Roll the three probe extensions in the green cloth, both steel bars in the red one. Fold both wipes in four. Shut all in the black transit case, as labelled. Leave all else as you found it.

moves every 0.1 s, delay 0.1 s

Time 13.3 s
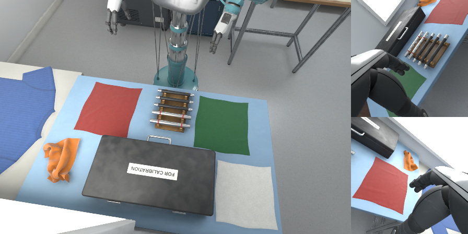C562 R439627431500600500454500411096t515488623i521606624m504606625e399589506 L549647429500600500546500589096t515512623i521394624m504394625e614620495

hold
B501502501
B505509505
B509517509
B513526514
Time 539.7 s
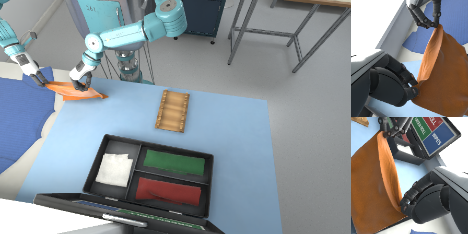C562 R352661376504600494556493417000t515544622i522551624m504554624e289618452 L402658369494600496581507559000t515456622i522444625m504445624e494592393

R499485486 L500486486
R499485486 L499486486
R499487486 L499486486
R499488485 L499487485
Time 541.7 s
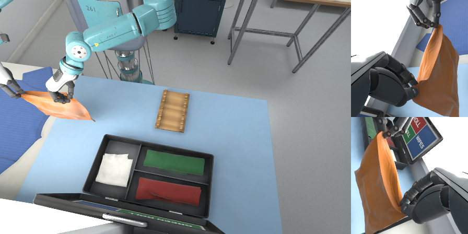C562 R350644350504600494556493417000t515544622i522551624m504554624e300613433 L399641343494600496581507559000t515456622i522444625m504445624e485585391

hold
hold
hold
hold
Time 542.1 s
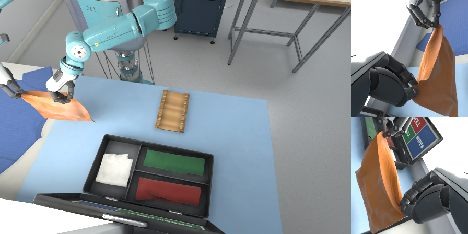C562 R350644350504600494556493417000t515544622i522551624m504554624e300613433 L399641343494600496581507559000t515456622i522444625m504445624e485585391

hold
hold
hold
hold
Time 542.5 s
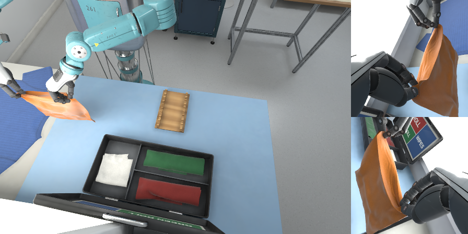C562 R350644350504600494556493417000t515544622i522551624m504554624e300613433 L399641343494600496581507559000t515456622i522444625m504445624e485585391

hold
hold
R500502502 L500502502
R500504503 L500504504
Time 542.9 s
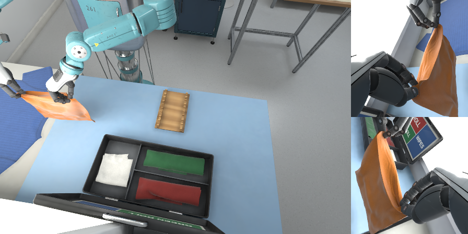C562 R350644350504600494556493417000t515544622i522551624m504554624e300614434 L399641343494600496581507559000t515456622i522444625m504445624e486586391

R501506505 L501506505
R501507508 L501507507
R501509510 L501509509
R501510510 L501510511
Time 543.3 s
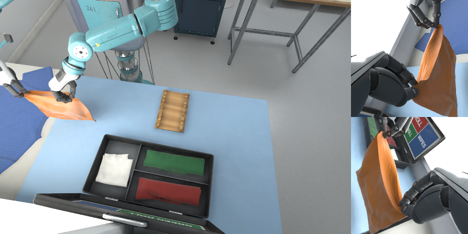C562 R350647353504600494556493417000t515544622i522551624m504554624e298615436 L399644346494600496581507559000t515456622i522444625m504445624e487586392

R501510511 L502511512
R502510512 L502510512e504498501
R502509512 L502509512
R502509513 L502508513
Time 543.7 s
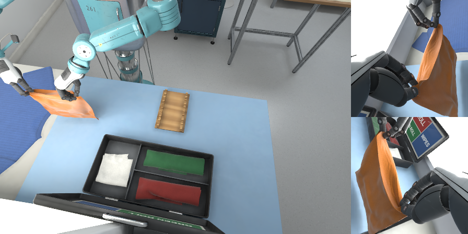C562 R351652358504600494556493417000t515544622i522551624m504554624e296617440 L400648351494600496580507559000t515456622i522444625m504445624e489586392

R502508513e493500510 L502508513
R501508513e493499510 L502508513
R501507513 L501508513
R502508514 L501508513
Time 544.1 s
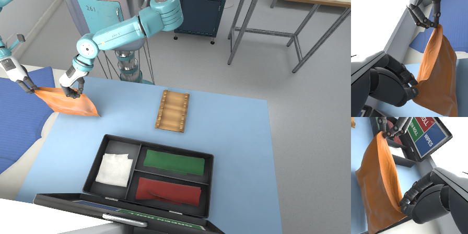C562 R351655364504600494556493417000t515544622i522551624m504554624e293617444 L401652357494600496581507559000t515456622i522444625m504445624e491587392

R502507513 L502507513
R502507513 L502507514
R502507513 L502507514
R502508514 L501507513
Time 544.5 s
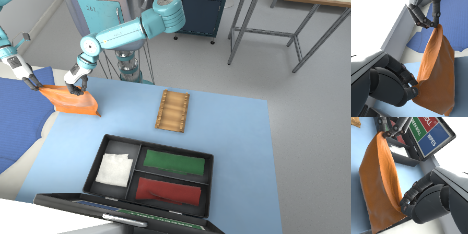C562 R352658370504600494556493417000t515544622i522551624m504554624e291618448 L401655363494600496581507559000t515456622i522444625m504445624e493589393

R501507514 L502507513
R502507513 L502507514
R502507513 L502507514
R502507513 L501507513
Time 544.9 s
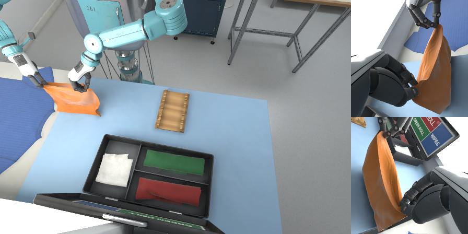C562 R353661376504600494556493417000t515544622i522551624m504554624e290619452 L402658369494600496580507559000t515456622i522444625m504445624e495592393

R501507514 L502508513
R501507513 L502507513
R502508513 L502507514e500503500
R502507513 L502507514
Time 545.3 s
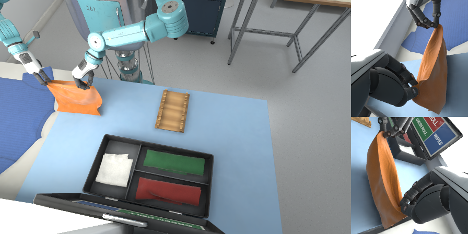C562 R354664381504600494556493417000t515544622i522551624m504554624e288619456 L403661375494600496580507559000t515456622i522444625m504445624e496594393

R501507514 L501507513
R501507514 L501507513
R502507514 L502507513
R502507513 L502507514
